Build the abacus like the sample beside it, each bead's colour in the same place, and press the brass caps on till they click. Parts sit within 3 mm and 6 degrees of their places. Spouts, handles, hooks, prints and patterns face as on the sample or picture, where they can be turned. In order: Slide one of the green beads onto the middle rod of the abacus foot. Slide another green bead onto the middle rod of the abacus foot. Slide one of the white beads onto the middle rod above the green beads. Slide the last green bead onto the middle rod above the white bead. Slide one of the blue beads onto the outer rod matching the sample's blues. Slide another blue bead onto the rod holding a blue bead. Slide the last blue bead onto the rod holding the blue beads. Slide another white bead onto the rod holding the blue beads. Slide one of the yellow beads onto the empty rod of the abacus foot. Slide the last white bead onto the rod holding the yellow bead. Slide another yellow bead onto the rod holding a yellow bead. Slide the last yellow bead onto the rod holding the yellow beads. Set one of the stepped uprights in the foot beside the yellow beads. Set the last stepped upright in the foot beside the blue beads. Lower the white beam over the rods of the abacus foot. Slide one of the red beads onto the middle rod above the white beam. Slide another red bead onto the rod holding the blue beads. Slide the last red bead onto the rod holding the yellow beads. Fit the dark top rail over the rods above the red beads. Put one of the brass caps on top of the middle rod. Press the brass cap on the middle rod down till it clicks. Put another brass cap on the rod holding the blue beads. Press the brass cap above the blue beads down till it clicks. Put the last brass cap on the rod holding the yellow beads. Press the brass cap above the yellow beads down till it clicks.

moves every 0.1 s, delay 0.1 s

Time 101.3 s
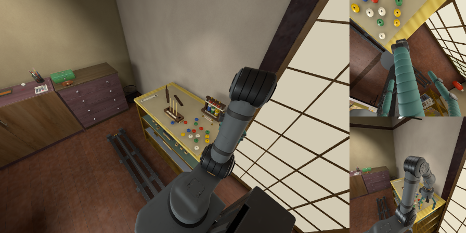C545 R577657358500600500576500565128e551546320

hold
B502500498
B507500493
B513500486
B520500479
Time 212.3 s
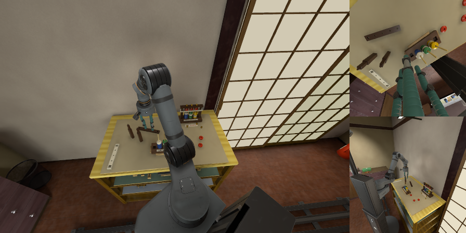C545 R459663390500600500598500519043e486555348

R471500508500518500500
R471501508500518500500
R471502508501518500500
R471503508501518501500
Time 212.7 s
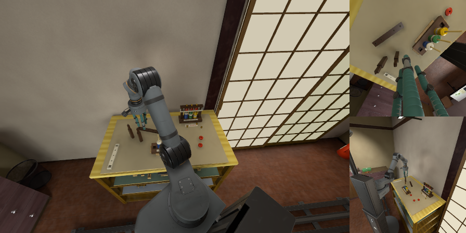C545 R446663393500600500600500492043e476559351

R473504507501516501500
R479510506501511500500
R485515505501505500500
R493511502
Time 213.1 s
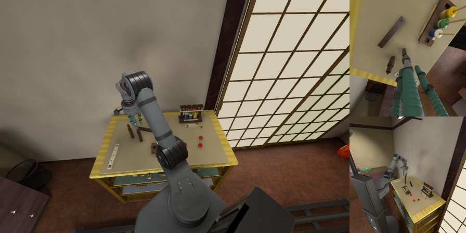C545 R436666396500600500596500472043e468565353

R498504501500500501500
hold
hold
hold
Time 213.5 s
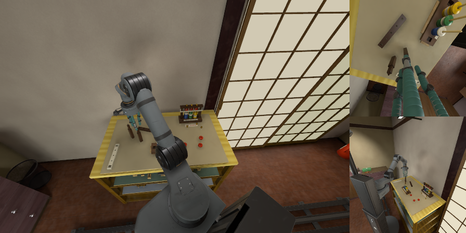C545 R435668396500600500596500471043e466567355

hold
R500510500500501500500
R501521501500502500500
R501533501
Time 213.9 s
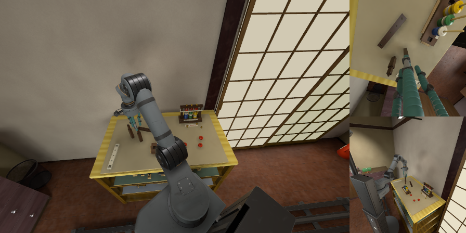C545 R435671397500600500595500470043e466567355

R500539501
R500536500
R500527500501500500460
R500515500501500500460
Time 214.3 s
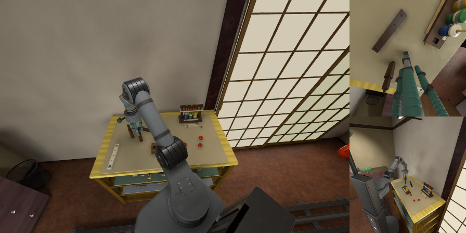C545 R435686397500600500595500469043e463574359

R500505500500500501460
R500501500500500501461
hold
hold
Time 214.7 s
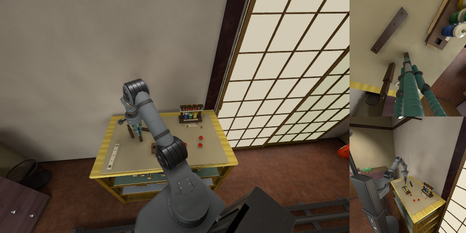C545 R435689397499600500595501469025e462576361

hold
hold
hold
hold
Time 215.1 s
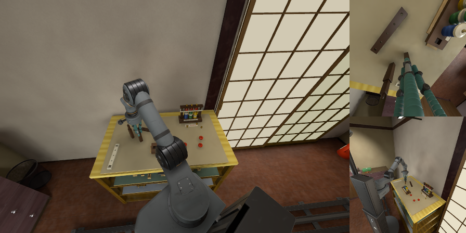C545 R435689397499600501595501469024e462576361

R500490500
R500478500
R502464499
R506455498
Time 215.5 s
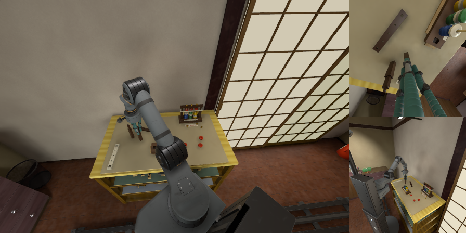C545 R435683397499600501595501469024e463574359

R513452497e521477486
R520454496499497499500
R528459494499491499500
R533466492499485499500
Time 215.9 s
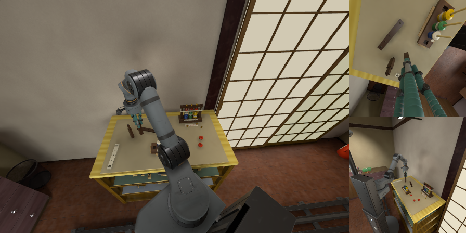C545 R442662395499600501596501473024e471563353

R539474491499482499500
R542479491499482500500
R544482490499482500500
R545483490499482499500
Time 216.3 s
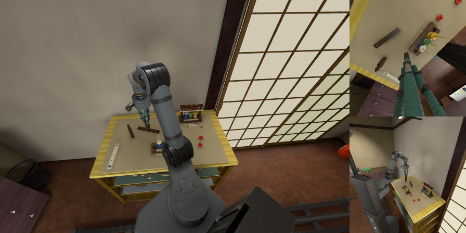C545 R458651391499600501600501498024e485554346

R545484490499482499500
R545484490499481499500
R545484490499481499500
R545484490499482499500
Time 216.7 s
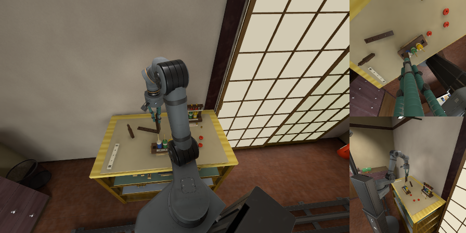C545 R477644387499600501597500525024e499548338

R545485490499482500500
R544486490499482500500
R541492491499484499500
R535501493500487499500
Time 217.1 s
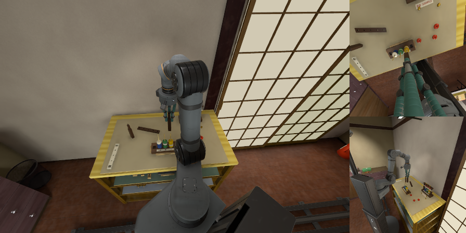C545 R496637383499600501587501550024e512545330

R523519495500493499500
R512535497
R504547500
R500551501500500500500
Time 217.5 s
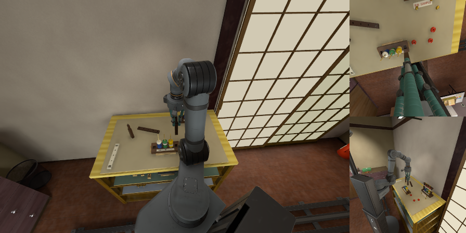C545 R505648381500600500582500557024e517545329

R500551500
R500549500
R500540500
R499528500
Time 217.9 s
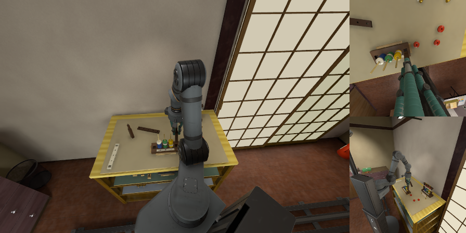C545 R505670381500600499582500557024e514550343

R499515500
hold
R500500500
hold
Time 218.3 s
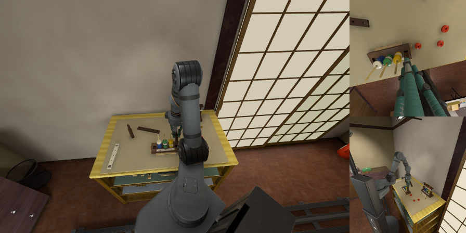C545 R505675381500600500582500557024e512552349

hold
R500508500
R500515500500499501500
R500515500
R501511501
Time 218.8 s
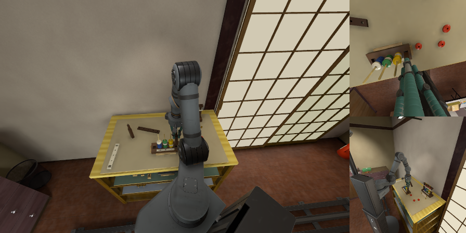C545 R505679381499600500582500558024e512554352

R501510500
R500509500
hold
R500503500
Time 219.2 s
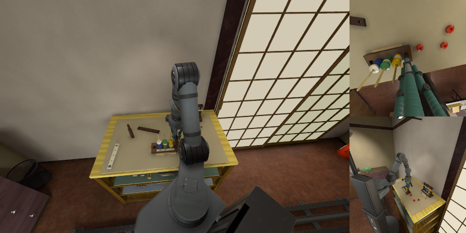C545 R505683381499600500581501558024e511556355

R500502500
hold
R500503500
R500507500
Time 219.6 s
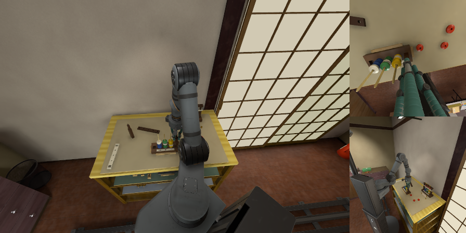C545 R505683381499600500581501558024e511556356

R500512500
R500514500
R500514500
R500510500
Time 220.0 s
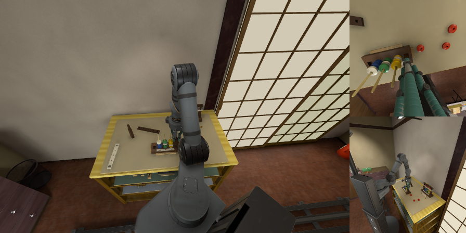C545 R505686381499600500582501558024e511558358

R500506500
hold
hold
R500503500500500500510
R500500500
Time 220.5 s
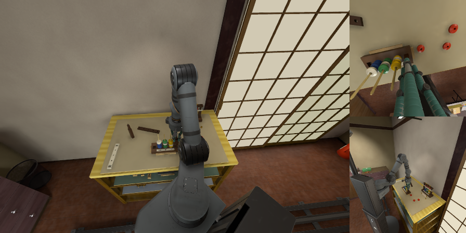C545 R505687381499600500581501558024e510559359

hold
hold
R500499500
hold
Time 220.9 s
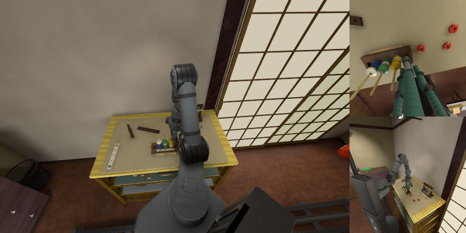C545 R505687381499600500582501558034e510559359

hold
hold
hold
R500490500
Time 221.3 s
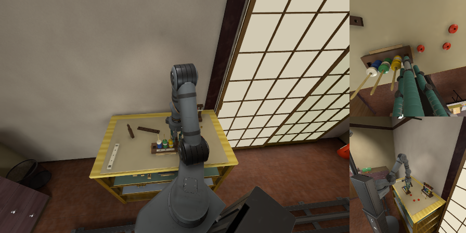C545 R505687381499600500582501558034e510559359

R500479500
R500465500
R499456500
R496454500
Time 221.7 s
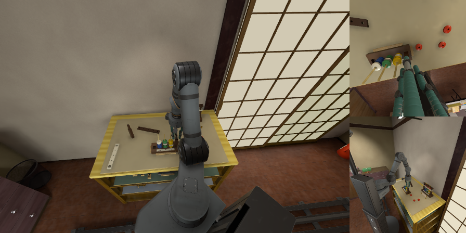C545 R505676381499600501582500558034e512554351

R491457502500499500500
R478469506499495500500e496495486
R465483509499491499508e486501501
R455495512499489499500
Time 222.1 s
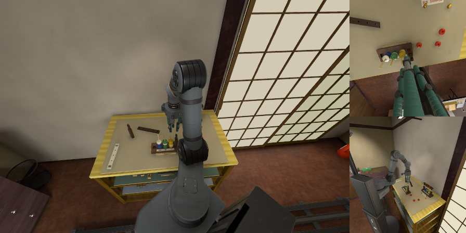C545 R499660383499600501579500562034e513548339

R449501514500487500500
R448503514500486500500
R449503513500487500500
R449503514501487501500
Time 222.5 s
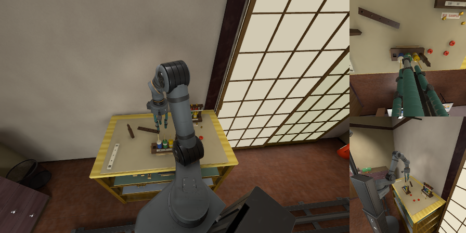C545 R480660388500600500567500574042e501551345

R449503514501487501500
R449502514501486501500
R449502514501486501500
R449503514501487500500
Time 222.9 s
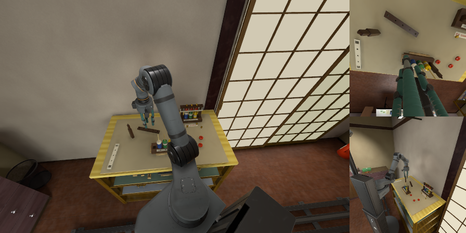C545 R455661394500600500549500587042e486558351

R449503514500487500500
R449503514500487501500
R450503514501487501500
R451504514501487501500
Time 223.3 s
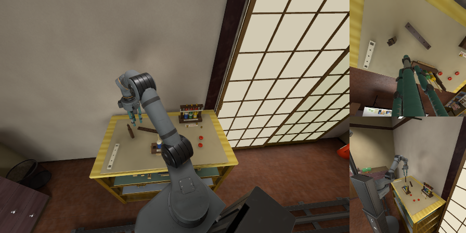C545 R434662400500600499531501595042e470568357

R454506513501488501500
R467511510502492501500
R481514506
R492510504
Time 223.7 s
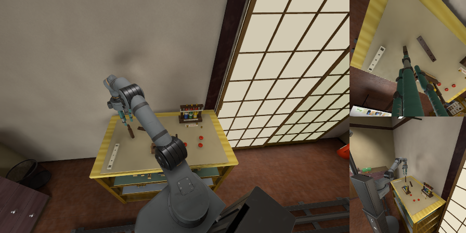C545 R417666404500600500516500599042e456582360

hold
hold
R500500500500500500500
R500500500
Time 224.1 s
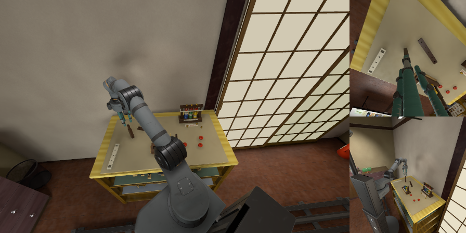C545 R416668405500600501517500599042e454584361

hold
R500501500
R500510500500499500500
R500521500
R500532501
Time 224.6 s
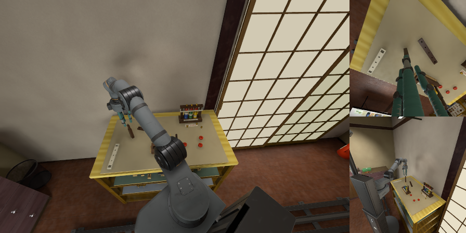C545 R416670405500600500516500599042e454585361

R500539501
R500536500
R500527500500500501460
R500514500501500501460
